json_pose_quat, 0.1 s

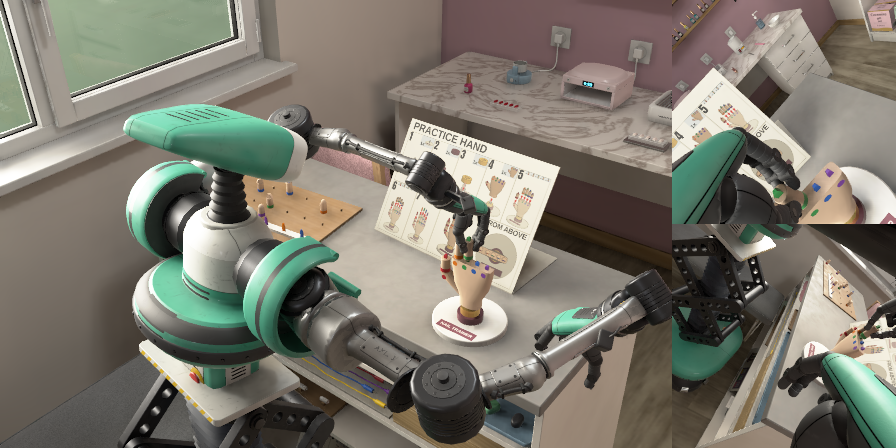R 330 -529 175, 1 0 -100, -6 100 0, 65, tips 15 7 124, 24 87 126, 7 87 125, -10 41 66, -21 39 60. L 477 -196 196, 2 1 -100, -99 15 -1, 9, tips 15 -32 124, 24 -55 126, 7 -58 126, -10 -43 56, -22 -42 51. Base. Camera -523 -998 1037, 54 66 -52, 75 -65 -5
{"right": {"position": [0.330, -0.529, 0.175], "rotation": [0.006, -0.032, 0.999, 0.002], "gripper": 0.065, "thumb": [0.015, 0.007, 0.124], "index": [0.024, 0.087, 0.126], "middle": [0.007, 0.087, 0.125], "ring": [-0.010, 0.041, 0.066], "little": [-0.021, 0.039, 0.060]}, "left": {"position": [0.477, -0.196, 0.196], "rotation": [0.010, -0.650, 0.760, -0.001], "gripper": 0.009, "thumb": [0.015, -0.032, 0.124], "index": [0.024, -0.055, 0.126], "middle": [0.007, -0.058, 0.126], "ring": [-0.010, -0.043, 0.056], "little": [-0.022, -0.042, 0.051]}, "base": [0.000, 0.000, 0.000]}

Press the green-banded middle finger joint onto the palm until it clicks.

{"right": {"gripper": 0.066, "middle": [0.007, 0.088, 0.125], "little": [-0.021, 0.039, 0.059]}, "left": {"position": [0.477, -0.195, 0.192], "gripper": 0.000, "thumb": [0.016, -0.050, 0.119], "index": [0.022, -0.047, 0.123], "middle": [0.006, -0.048, 0.121], "ring": [-0.010, -0.044, 0.056], "little": [-0.021, -0.041, 0.052]}}
